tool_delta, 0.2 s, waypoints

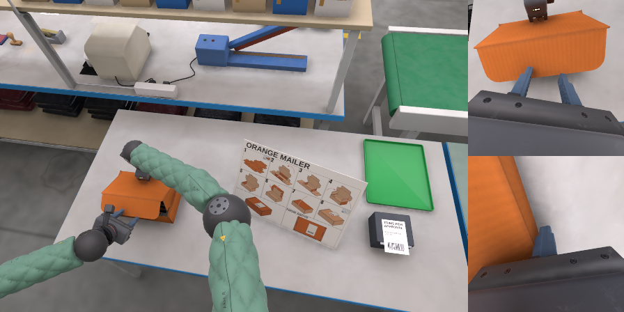R -400 1088 594, 1 100 10, 17 -10 98, 0. L -431 988 377, 13 72 68, 88 24 -41, 49. Base. Camera 1125, -5 85 53, 100 6 0

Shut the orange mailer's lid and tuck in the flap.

R501497501499500500501 L499499526502502499499 B500500500
